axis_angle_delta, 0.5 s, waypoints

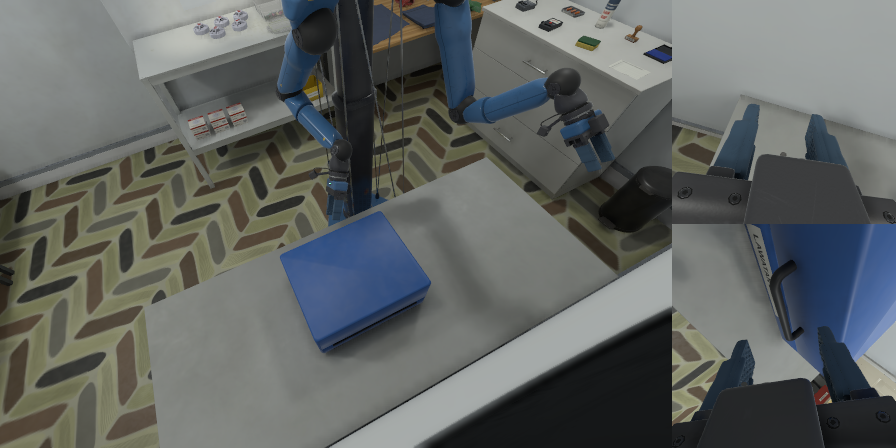R 264 -310 932, 50 -47 -73, 81 -4 58, 62. L 651 299 1198, 82 8 -57, 10 -100 0, 46. Base. Camera 862 -534 1823, -52 20 -83, 46 88 -8

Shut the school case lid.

right position: -0.6 -0.4 4.5; rotation: -0.09 0.99 -0.12 5.1; gripper: 9.4
left position: 0.0 0.0 0.0
base: 0.0 0.0 0.0
